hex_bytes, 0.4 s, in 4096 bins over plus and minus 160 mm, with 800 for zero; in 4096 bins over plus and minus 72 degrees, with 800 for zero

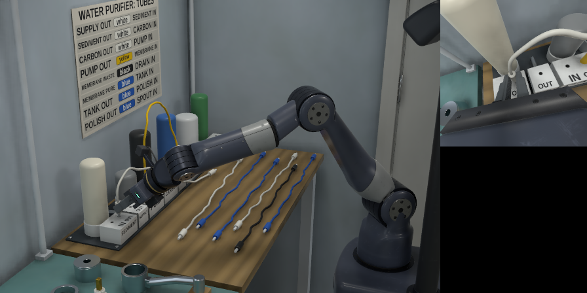R -252 645 1353, -72 63 29, 37 0 93, 14. Base. Camera 1526, 0 34 94, 100 0 0

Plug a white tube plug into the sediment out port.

7C880882F800800800FFF800800800
